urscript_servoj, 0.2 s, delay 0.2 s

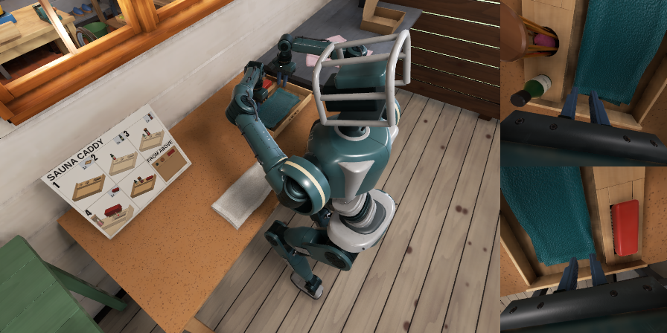R joints 100 47 -95 76 95 -91 -69, 553 -312 78, 5 1 -100, 99 14 5, 22. L joints 110 -10 -114 55 119 -79 -24, 523 -83 72, 6 1 -100, -99 -14 -6, 22. Torso joints 249. Base. Camera -178 596 883, 46 -41 -79, -71 -70 -5
servoj([1.7496, 0.8243, -1.6592, 1.3347, 1.6644, -1.5930, -1.2073]) # right
rq_move(204) # right
servoj([1.9146, -0.1732, -1.9883, 0.9545, 2.0714, -1.3846, -0.4152]) # left
rq_move(205) # left
set_torso([0.249])
set_base([0.000, 0.000, 0.0000])

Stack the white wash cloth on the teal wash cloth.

servoj([1.8443, 0.8039, -1.6565, 1.5341, 1.7488, -1.6729, -0.9428]) # right
rq_move(160) # right
servoj([2.0561, 0.0419, -1.9668, 1.2898, 2.1182, -1.3832, -0.3736]) # left
rq_move(161) # left
set_base([0.000, 0.000, 0.0001])
